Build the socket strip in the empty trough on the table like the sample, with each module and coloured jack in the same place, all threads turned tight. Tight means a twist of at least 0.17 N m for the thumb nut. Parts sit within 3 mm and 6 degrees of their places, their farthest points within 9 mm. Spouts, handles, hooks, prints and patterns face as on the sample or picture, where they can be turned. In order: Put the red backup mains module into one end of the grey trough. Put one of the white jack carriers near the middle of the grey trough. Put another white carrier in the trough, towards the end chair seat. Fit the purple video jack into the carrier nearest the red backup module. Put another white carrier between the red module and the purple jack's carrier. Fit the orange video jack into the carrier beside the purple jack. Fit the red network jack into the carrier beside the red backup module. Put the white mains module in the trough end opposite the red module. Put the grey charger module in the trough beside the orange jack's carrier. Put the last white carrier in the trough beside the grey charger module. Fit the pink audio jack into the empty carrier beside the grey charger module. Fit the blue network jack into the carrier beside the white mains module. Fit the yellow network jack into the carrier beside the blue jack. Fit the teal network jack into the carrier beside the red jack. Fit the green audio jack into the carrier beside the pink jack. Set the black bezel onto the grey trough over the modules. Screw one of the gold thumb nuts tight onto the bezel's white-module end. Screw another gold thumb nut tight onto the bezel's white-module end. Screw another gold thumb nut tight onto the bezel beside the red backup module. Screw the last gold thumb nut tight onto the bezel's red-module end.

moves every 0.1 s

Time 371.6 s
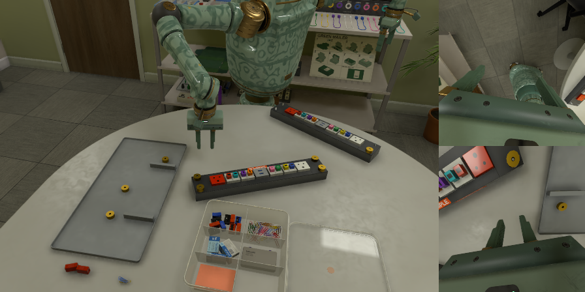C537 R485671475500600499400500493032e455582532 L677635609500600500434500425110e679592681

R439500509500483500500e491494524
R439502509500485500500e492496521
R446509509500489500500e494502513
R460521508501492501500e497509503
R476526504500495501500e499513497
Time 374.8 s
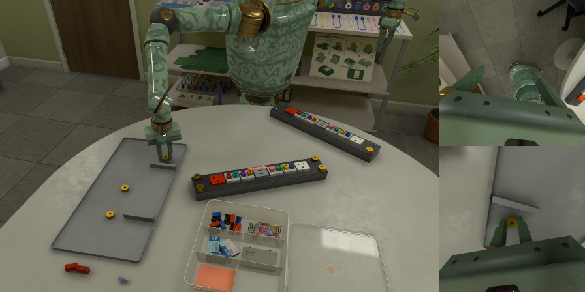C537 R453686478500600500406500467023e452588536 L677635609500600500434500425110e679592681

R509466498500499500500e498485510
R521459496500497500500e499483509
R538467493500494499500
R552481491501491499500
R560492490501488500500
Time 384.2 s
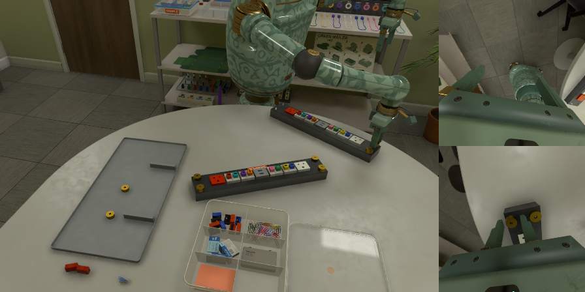C537 R640679494500600500438500421035e569610504 L677635609500600500434500425110e679592681

R500499500500442500500
R500499500501442500500
R500499501501443500500
R499500501500442500500e500499500
R499499500500442500500
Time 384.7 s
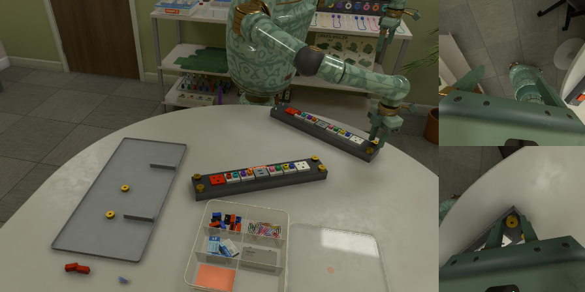C537 R640679494500600500540500408035e570608504 L677635609500600500434500425110e679591681

R499500500500442500500
R500499500500443500500
R500499500500451500500
R499500500500461500500
R499500501500477500500
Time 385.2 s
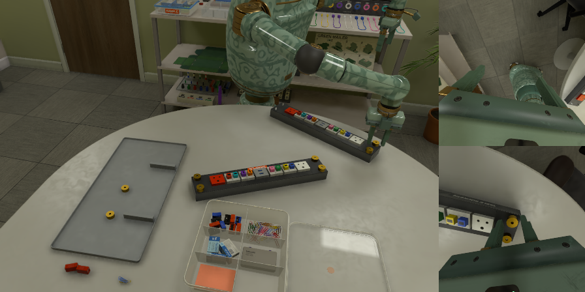C537 R640679494501600500598499478035e570606504 L677635609500600500434500425110e679591681

R499499500
hold
R500499500
R500499501500502500479
R500499501500514500500
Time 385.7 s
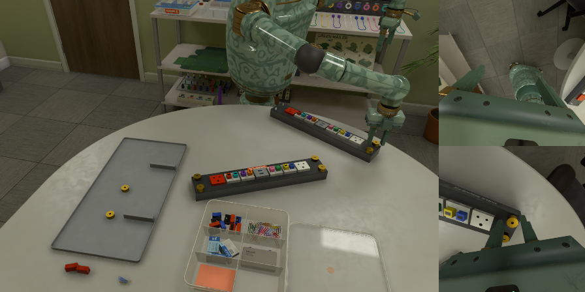C537 R640679494501600500599499485023e570605504 L677635609500600500434500425110e679591681

R500500501501529500500
R500500501500542500500
R499500501500552500500
R499500500500556500500
R499500500500557500500
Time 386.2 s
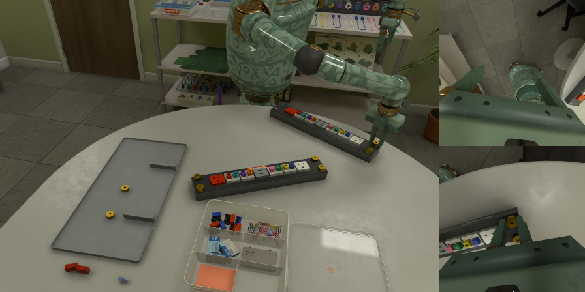C537 R640679494500600500558500419023e570607504 L677635609500600500434500425110e679591681

R499500501500557500500
R499500501500557500500
R499500501500557500500
R499500501500556500500e497509500
R499500501500556500500
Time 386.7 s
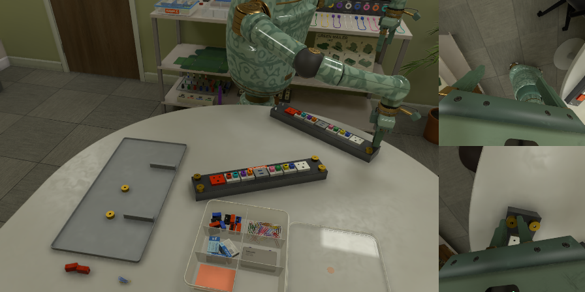C537 R640679494500600500458500409023e569610504 L678635609500600500434500425110e679592681

R499500501500557500500
R499500501500557500500
R499500501500557500500
R500500501500556500500
R500500501500556500500
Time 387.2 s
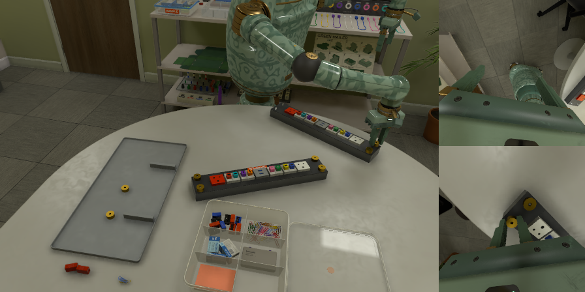C537 R640680494500600500400500492023e569613505 L677635609500600500434500425110e679592681

R500500501500557500500
R500500501500557500500
R500500501500557500500
R500500501500557500500
R500500501500556500500
